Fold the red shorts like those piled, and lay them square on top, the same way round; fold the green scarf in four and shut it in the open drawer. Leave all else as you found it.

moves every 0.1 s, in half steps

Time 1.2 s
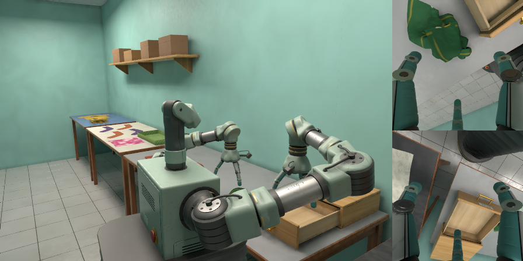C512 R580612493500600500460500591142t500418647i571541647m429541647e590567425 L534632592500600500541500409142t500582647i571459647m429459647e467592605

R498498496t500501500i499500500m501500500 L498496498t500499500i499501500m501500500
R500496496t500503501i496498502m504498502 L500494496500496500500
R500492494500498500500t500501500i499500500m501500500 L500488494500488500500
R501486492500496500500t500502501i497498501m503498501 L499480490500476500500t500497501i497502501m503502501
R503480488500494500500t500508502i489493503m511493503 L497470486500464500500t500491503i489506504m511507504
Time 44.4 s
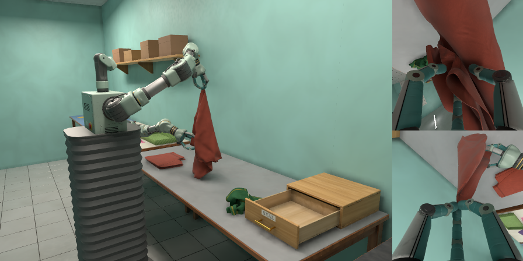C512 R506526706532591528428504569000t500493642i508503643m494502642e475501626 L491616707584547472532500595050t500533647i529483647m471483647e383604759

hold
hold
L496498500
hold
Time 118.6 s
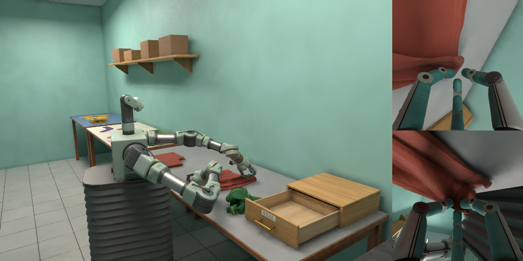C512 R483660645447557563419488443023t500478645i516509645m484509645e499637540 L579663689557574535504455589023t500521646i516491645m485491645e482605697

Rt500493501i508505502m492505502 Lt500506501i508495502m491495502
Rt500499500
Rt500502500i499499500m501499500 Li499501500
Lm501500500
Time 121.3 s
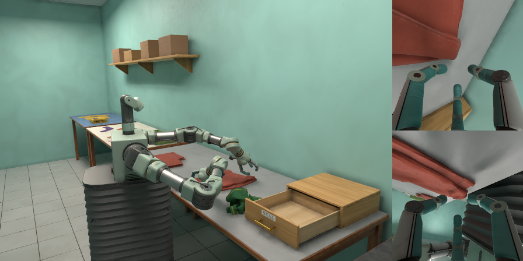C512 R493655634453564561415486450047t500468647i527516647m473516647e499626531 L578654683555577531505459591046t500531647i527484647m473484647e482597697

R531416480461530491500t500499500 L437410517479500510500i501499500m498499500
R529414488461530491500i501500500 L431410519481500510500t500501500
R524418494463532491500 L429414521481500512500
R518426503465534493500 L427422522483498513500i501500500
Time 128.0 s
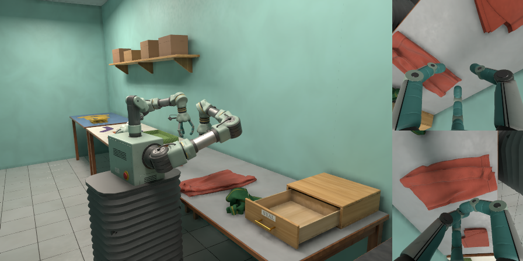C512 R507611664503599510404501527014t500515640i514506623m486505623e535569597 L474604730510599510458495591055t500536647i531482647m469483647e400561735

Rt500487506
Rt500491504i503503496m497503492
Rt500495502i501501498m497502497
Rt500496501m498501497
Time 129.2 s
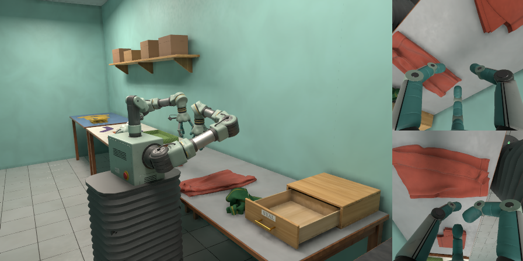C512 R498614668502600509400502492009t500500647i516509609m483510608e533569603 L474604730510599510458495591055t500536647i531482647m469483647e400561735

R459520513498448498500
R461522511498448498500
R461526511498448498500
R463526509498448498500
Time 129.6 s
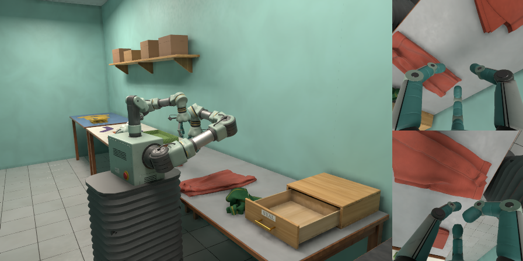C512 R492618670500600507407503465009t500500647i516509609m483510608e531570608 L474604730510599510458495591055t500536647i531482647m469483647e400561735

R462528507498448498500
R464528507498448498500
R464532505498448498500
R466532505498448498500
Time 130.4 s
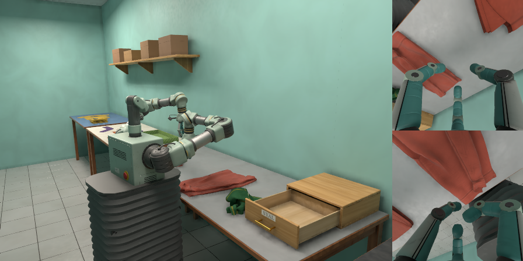C512 R481629672499600505440503420009t500500647i516509609m483510608e528574616 L474604730510599510458495591055t500536647i531482647m469483647e400561735

R472540498498448498500
R472540498498450498500
R474542496498448500500
R473542494498448498500
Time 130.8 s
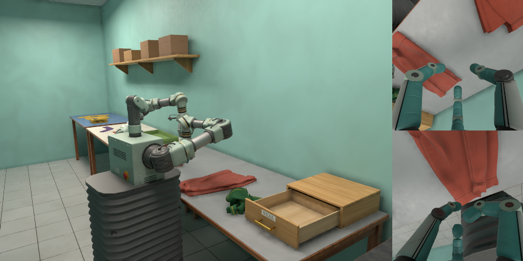C512 R478634672499600503460502408009t500500647i516509609m483510608e527576620 L474604730510599510458495591055t500536647i531482647m469483647e400561735

R475542494498448498500
R475542492498448498500
R477544492498450498500
R479542492498452498500
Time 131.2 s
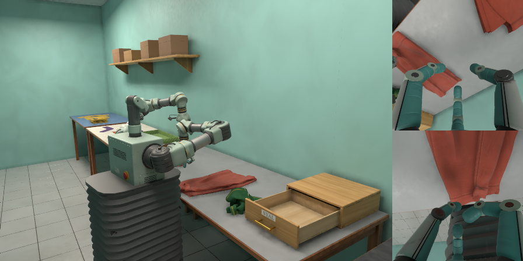C512 R474642671500600501490501400009t500500647i516509609m483510608e525579623 L474604730510599510458495591055t500536647i531482647m469483647e400561735

R485530493500464500500
R490518495500478500500
hold
hold
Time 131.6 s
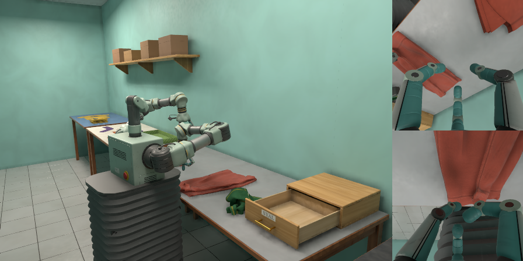C512 R472646671500600501503501400009t500500647i516509609m483510608e525581624 L474604730510599510458495591055t500536647i531482647m469483647e400560735

R500498496
hold
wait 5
R496512494500486500500
R489528491498470498500
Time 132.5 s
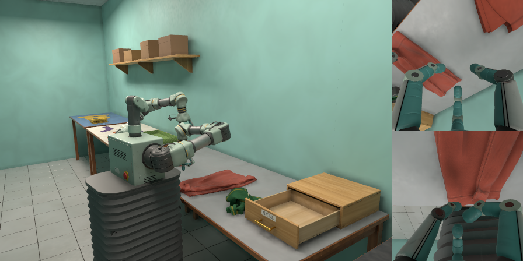C512 R472646671500600501504501400009t500500647i516509609m483510608e525581624 L474604730510599510458495591055t500536647i531482647m469483647e400560735

R483544487498460498500
R481554485500458498500
R481564483500460500500
R480574479500462500500
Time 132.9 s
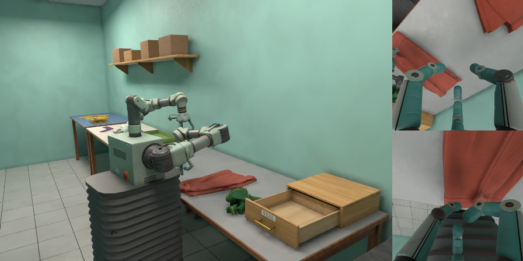C512 R470654669500600500525500403009t500500647i516509609m483510608e524585627 L474604730510599510458495591055t500536647i531482647m469483647e400561735

R482578479500462500500
R484576477500464500500
R490562479500464500500
R496544480500468500500
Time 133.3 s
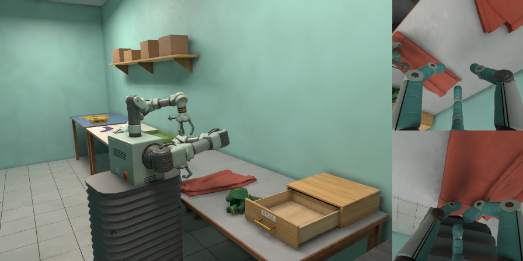C512 R467666666500600500543500410009t500500647i516509609m483510608e524591628 L474604730510599510458495591055t500536647i531482647m469483647e400561735

R504524478500474500500e511518489
R512512475
R518504469500488500500
R523500462500492500500
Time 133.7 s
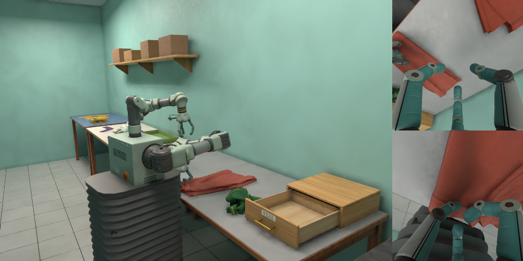C512 R468669663500600500553500416009t500500647i516509609m483510608e525593627 L474604730510599510458495591055t500536647i531482647m469483647e400561735

R527498456500492500500
R529498454500492500500
R529498454500492500500
R527498456500490500500
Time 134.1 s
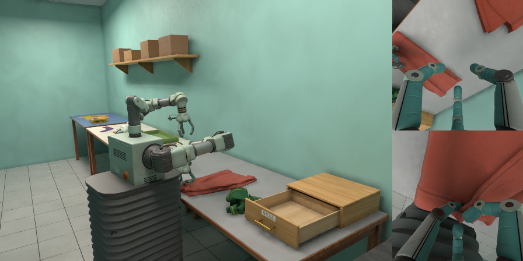C512 R473669657500600500557500418009t500500647i516509609m483510608e530593621 L474604730510599510458495591055t500536647i531482647m469483647e400561735

R527498458500488500500
R527498460500484500500
R527496462500482500500
R527496462500482500500
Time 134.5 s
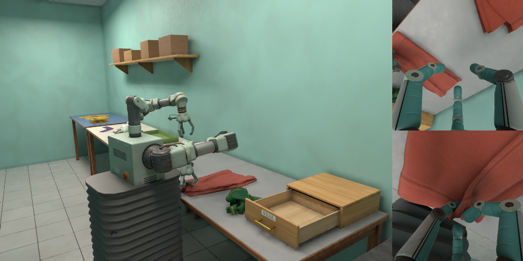C512 R477669651500600500563500422009t500500647i516509609m483510608e533592614 L474604730510599510458495591055t500536647i531482647m469483647e400561735

R527496462500482500500
R527496464500484500500
R524496468500486500500
R520496474500488500500
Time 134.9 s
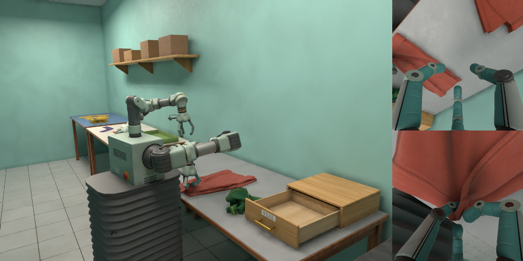C512 R481669646500600500570500428009t500500647i516509609m483510608e536590608 L474604730510599510458495591055t500536647i531482647m469483647e400561735

hold
hold
hold
R500498496
hold
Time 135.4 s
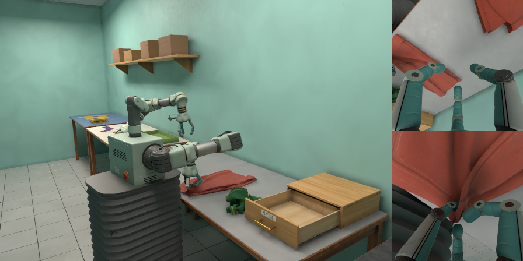C512 R483669644500600500572500431009t500500647i516509609m483510608e537589605 L474604730510599510458495591055t500536647i531482647m469483647e400561735

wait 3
R504498496500496500500
R509498491500492500500
R519500488500486500500
R525500486500482500500
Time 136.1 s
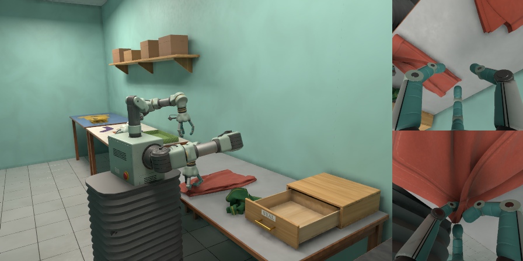C512 R484669643500600500574500433009t500500647i516509609m483510608e538589604 L474604730510599510458495591055t500536647i531482647m469483647e400561735

R531500490502480500500
R536498493502480500500
R540498501502482500500
R542498505500484500500
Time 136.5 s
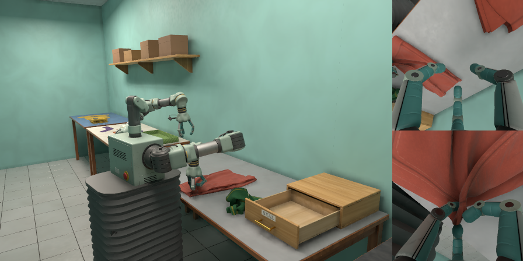C512 R489669642500600501581500441009t500500647i516509609m483510608e540588599 L474604730510599510458495591055t500536647i531482647m469483647e400561735

R547498512500484500500
R549498516500486500500
R556498522500486500500
R558498524500486500500
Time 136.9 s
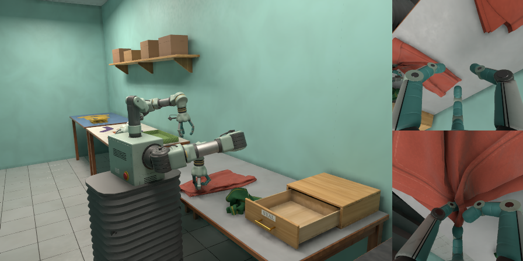C512 R495669644500600500585500447009t500500647i516509609m483510608e540586595 L474604730510599510458495591055t500536647i531482647m469483647e400561735

R562498525500486500500
R562496527500486500500
R562496527502490498500
R560498527502492498500
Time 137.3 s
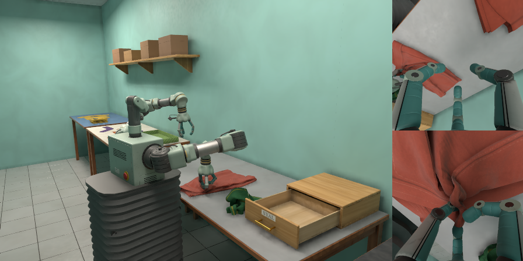C512 R506669649500600500589500454009t500500647i516509609m483510608e541585593 L474604730510599510458495591055t500536647i531482647m469483647e400561735

R562498525502494496500
R562498525t500501499
R564498525502496496500
R564498527502496496500
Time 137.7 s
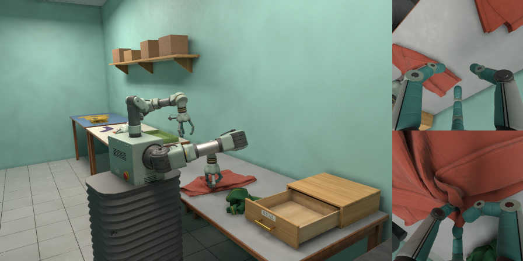C512 R516669653501600501590499457009t500500646i516509609m483510608e541585592 L474604730510599510458495591055t500536647i531482647m469483647e400561735

R564498529504496496500
R564498529504496496500
R566498529
R566498529502496496500
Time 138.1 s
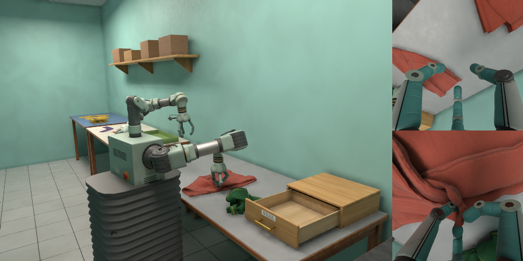C512 R526669658503600502591498459009t500500646i516509609m483510608e541585592 L474604730510599510458495591055t500536647i531482647m469483647e400561735

R558498526t500500501
R548498520
R529498512502498498500
hold
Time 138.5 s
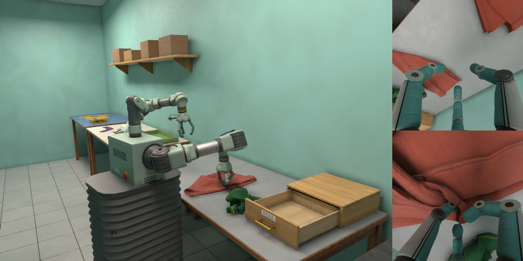C512 R534669661504600502592497460009t500500647i516509609m483510608e541586594 L474604730510599510458495591055t500536647i531482647m469483647e400561735

Rt500501499
R502496498
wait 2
Rt500500499
hold
R498496500
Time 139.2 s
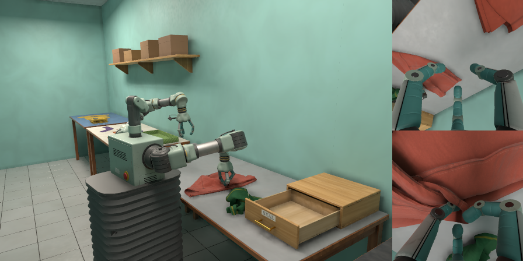C512 R535669662504600503592497460009t500500646i516509609m483510608e541586594 L474604730510599510458495591055t500536647i531482647m469483647e400561735

R492490501
R482482503
R473472508t500501500
R465464509
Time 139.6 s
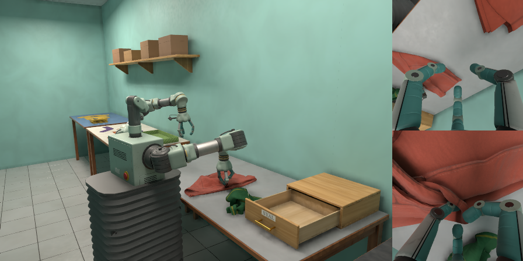C512 R533667662504600503592497460009t500500646i516509609m483510608e540585595 L475604730510599510458495591055t500536647i531482647m469483647e400561735

R465458509t500500501
R466456505500504500500
R470458498500514502500
R475458494500526502500
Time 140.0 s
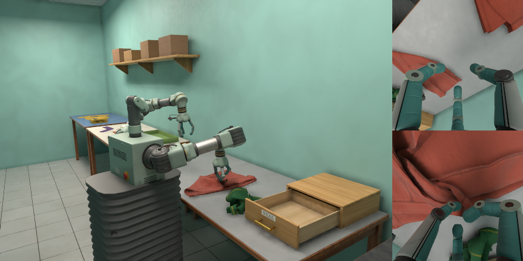C512 R528661664505600503591497458009t500500647i516509609m483510608e539581596 L474604730510599510458495591055t500536647i531482647m469483647e400561735

R479460492500538502500
R481460489500544502500
R481462489500548502500
R483462489500550502500
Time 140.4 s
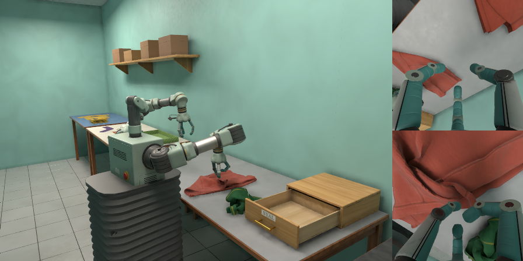C512 R525655663504600502580498440009t500500647i516509609m483510608e539578595 L474604730510599510458495591055t500536647i531482647m469483647e400561735

R483462489500550502500
R485462489500550502500
R485462489500550504500
R485464489500550504500
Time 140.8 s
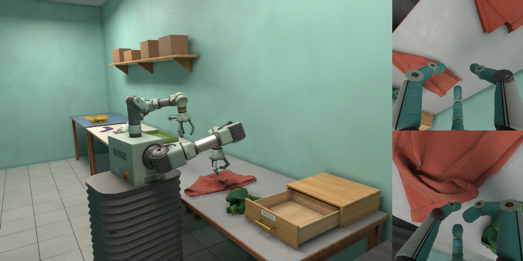C512 R523651661503600501564499423009t500500647i516509609m483510608e538575594 L474604730510599510458495591055t500536647i531482647m469483647e400561735

R485466489500550504500
R485466491500550502500
R485466491498550502500
R487468491498550502500
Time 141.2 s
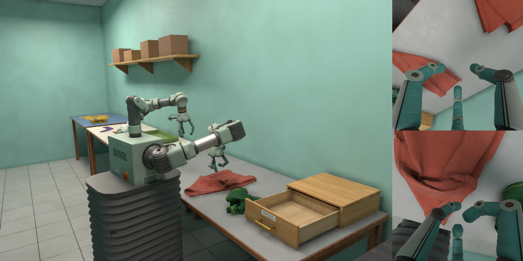C512 R521645660502600501538500408009t500500647i516509609m483510608e538573593 L474604730510599510458495591055t500536647i531482647m469483647e400561735

R485468489500550502500
R485470489500550502500
R485470489500550502500
R485472489500548502500
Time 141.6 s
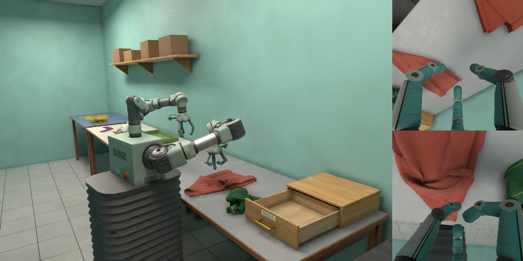C512 R519641659501600500516500401009t500500647i516509609m483510608e537571591 L474604730510599510458495591055t500536647i531482647m469483647e400561735

R485472489500548502500
R485474489500550502500
R485474487500550500500
R487474487500550500500
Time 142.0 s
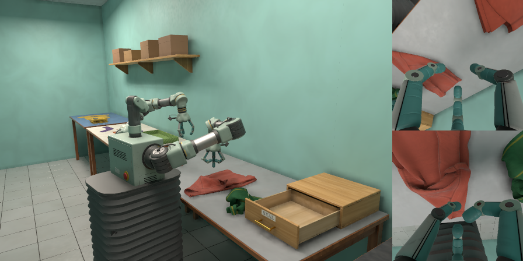C512 R517637657500600500486500401009t500500647i516509609m483510608e537570590 L474604730510599510458495591055t500536647i531482647m469483647e400561735

R487474485500550500500
R489474485500550500500
R489476483500550500500
R489476483500550500500
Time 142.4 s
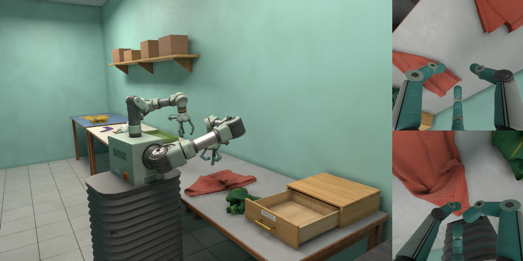C512 R515633655500600500461500408009t500500647i516509609m483510608e537568589 L474604730510599510458495591055t500536647i531482647m469483647e400561735

R489476483500550500500
R489476483500550500500e497486490
R488476481500550500500
R488478481500550500500
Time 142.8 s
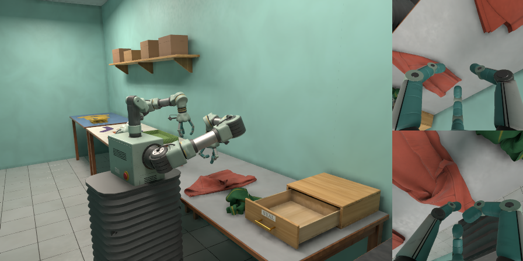C512 R514630653500600500438500422009t500500647i516509609m483510608e537566587 L474604730510599510458495591055t500536647i531482647m469483647e400561735

R490478481500550500500
R490478481500550500500
R490478479500550500500
R490480479500548500500
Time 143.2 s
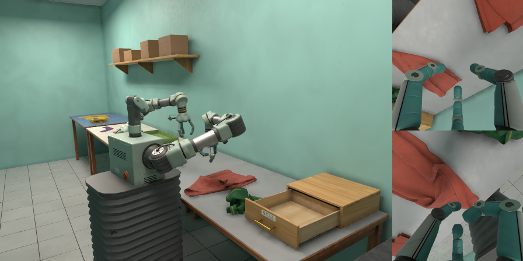C512 R512627650500600500419500441009t500500647i516509609m483510608e537565584 L474604730510599510458495591055t500536647i531482647m469483647e400561735

R490482479500550500500
R492482479500550500500
R492482477500550500500
R492482477500550500500
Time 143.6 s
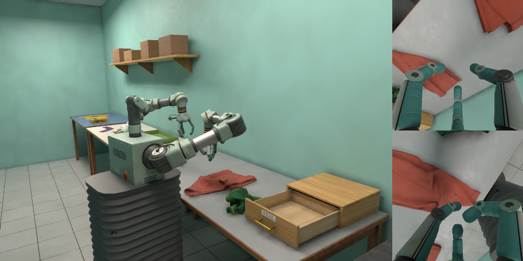C512 R511624647500600500406500465009t500500647i516509609m483510608e537564582 L474604730510599510458495591055t500536647i531482647m469483647e400561735

R492484477500550500500
R492484479500548500500
R494486480500540500500
R495488484500530500500
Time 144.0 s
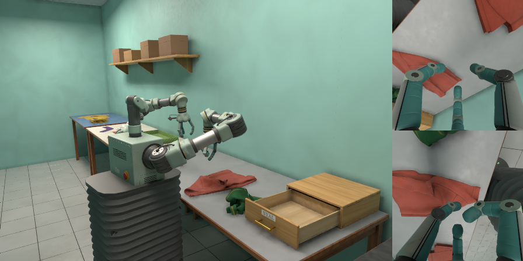C512 R510622644500600500401500487009t500500647i516509609m483510608e537564579 L474604730510599510458495591055t500536647i531482647m469483647e400561735

R497492490500520500500
R498496494
hold
hold
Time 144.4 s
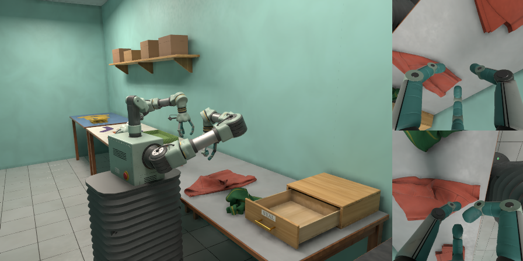C512 R510621643500600500400500498009t500500647i516509609m483510608e537564578 L474604730510599510458495591055t500536647i531482647m469483647e400561735

hold
hold
hold
R498498498
R496498498
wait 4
Rt500493502i502501506m499501506
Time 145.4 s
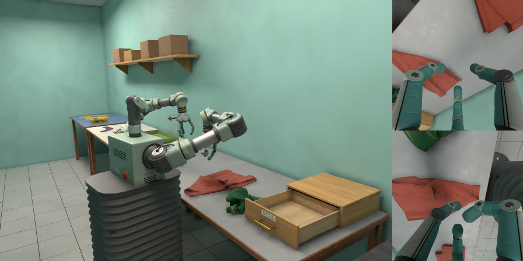C512 R510621643500600500400500498009t500500647i516509609m483510608e537564578 L474604730510599510458495591055t500536647i531482647m469483647e400561735

Rt500471508i512507525m489506525
Rt500444507i534520538m466519538
Rt500435500i549528531m451528531
Rt500446493i543525514m456525515
